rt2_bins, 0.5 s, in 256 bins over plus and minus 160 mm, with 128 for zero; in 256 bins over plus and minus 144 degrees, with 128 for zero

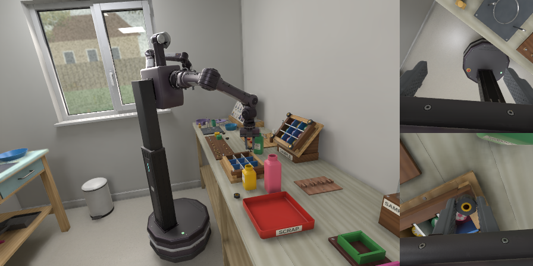R 263 -559 84, -1 0 -100, 63 -78 -1, 28. L 443 255 406, 0 0 -100, 0 -100 0, 110. Base. Camera -640 -1281 552, 57 76 -30, 78 -62 -10

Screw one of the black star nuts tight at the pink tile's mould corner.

0 128 128 121 128 128 128 215 128 128 128 128 128 128 0 128 128 128
